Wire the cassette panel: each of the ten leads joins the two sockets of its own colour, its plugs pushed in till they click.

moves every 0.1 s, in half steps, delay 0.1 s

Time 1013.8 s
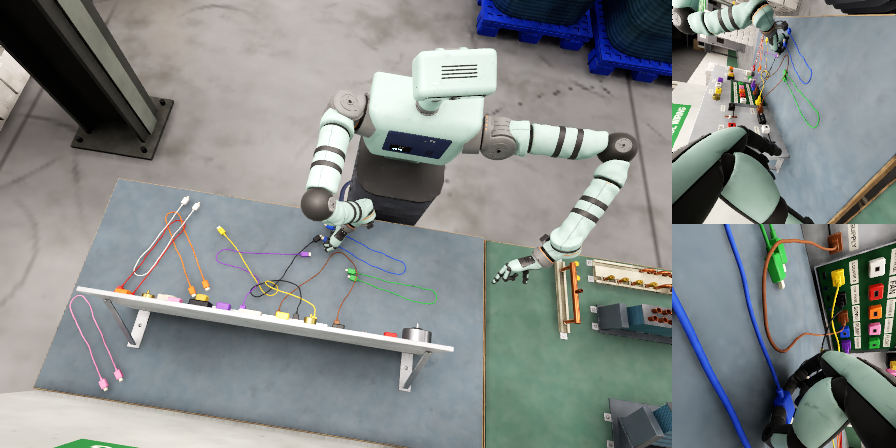C569 R512823356455587521458500409006t514527589i515554590m506537558e501725350 L654780313501586450600500503061t513511603i513411604m506464562e705708392

Rt501510495i501490495
Rt501509496i501491496m500500498
Rt501505498i501494498m500500498
Rt501507497i501493497m500500498
Rt501509496i501491496m500501498
Rt501508496i501492496
Rt501507497i501493497
R498498502t501505497i501494497
R498492502t501509497i501491497e492498501
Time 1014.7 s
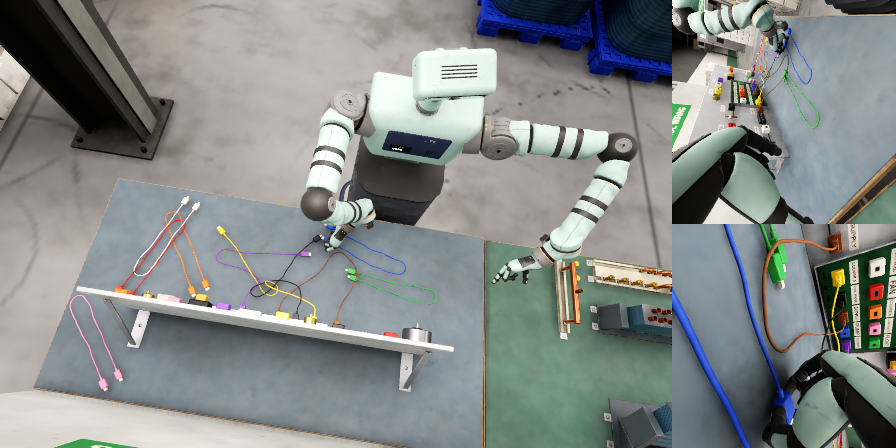C569 R512823356455587521458500409007t514527589i515554590m506538552e501725350 L654780313501586450600500503061t513511603i513411604m506464562e705708392

R498482502e482494504
R500468496500494500500e471486509
R501456488500488500500t501510496i502491496e461482513
R502452476500476500500e443484519
R501450462498464500500t501511495i502490495e428490528
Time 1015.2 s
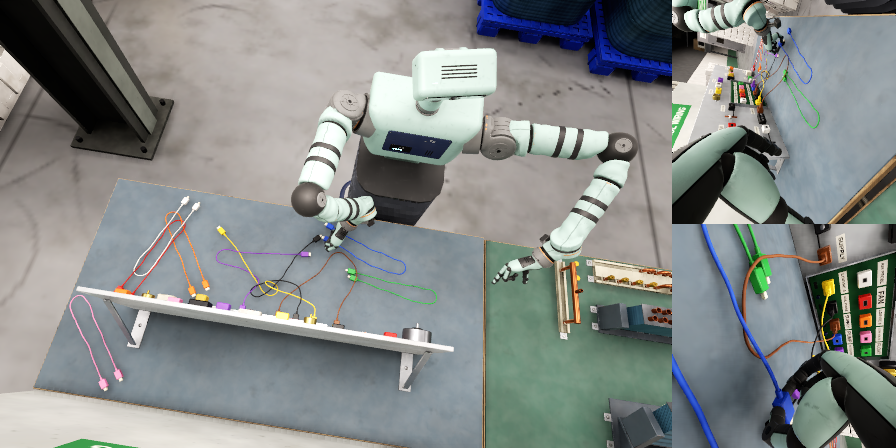C569 R512816354454587518464501407006t514527590i515553591m506538552e495722352 L654780313501586450600500503061t513511603i513411604m506464562e705708392

R500450452498454500500t502513493i502488493
R501452446498448500500t502515492i502486492
R503454444500448500500t502517491i503484491
R505454443500448500500t502519489i504482489
R503454444500446500500t502521487i504481487
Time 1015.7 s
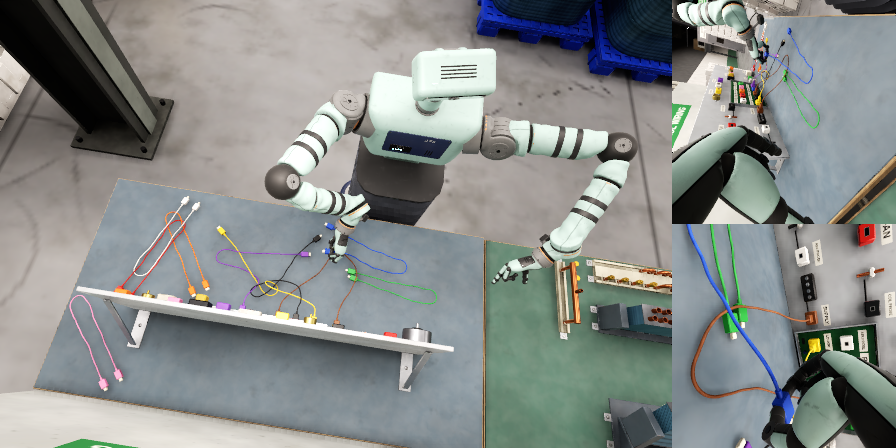C569 R513803338450587496509500400006t515527590i515553591m506538552e479715360 L654780313501586450600500503061t513511603i513411604m506464562e705708392

R501454444500446500500e458456544
R501452444498446498500e464454545
R501454446498448498500t503521487e473454540
R502456450500450500500e479462536
R500460454500456500500e488470527
